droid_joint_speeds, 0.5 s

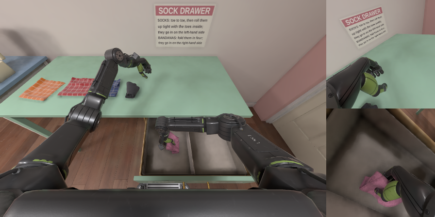R joints 56 12 -98 84 57 -82 -6, 348 -59 33, -6 -71 -70, 5 70 -71, 10, tips 19 36 124, 20 62 125, 4 60 124, -13 57 122, -28 57 110. L joints 60 14 -27 62 53 -67 0, 683 97 319, 4 -37 -93, -92 36 -18, 29, tips 15 -25 124, 21 -69 125, 4 -69 126, -13 -70 122, -28 -71 109. Torso joints 397. Base. Head 0 52. Camera 99 1 721, 61 0 -79, 0 -100 0

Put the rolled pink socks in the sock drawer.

[-0.08, 0.34, 0.16, 0.31, -0.02, 0.43, -0.11, 0.89, -0.006, -0.067, 0.027, 0.002, 0.038, 0.011, 0.000, 0.021, 0.007, 0.000, 0.016, 0.001, 0.000, 0.011, 0.000, 0.00, 0.00, 0.00, 0.00, 0.00, 0.00, 0.00, 0.70, 0.000, 0.000, 0.000, 0.000, 0.000, 0.000, 0.000, 0.000, 0.000, 0.000, 0.000, 0.000, 0.000, 0.000, 0.000, 0.000, 0.000, 0.000, 0.000, 0.00, 0.00]
